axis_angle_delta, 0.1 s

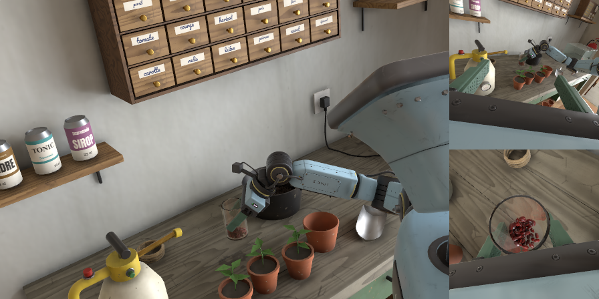R 474 -510 116, 68 5 -73, 9 -100 2, 63. L 402 93 363, 16 -99 -7, -99 -16 -1, 110. Camera 196 547 835, 23 -88 -42, -97 -19 -13

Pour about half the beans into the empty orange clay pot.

right position: 0.6 0.4 -3.7; rotation: 0.78 -0.61 -0.13 0.7; gripper: 5.2
left position: 0.0 0.0 0.0
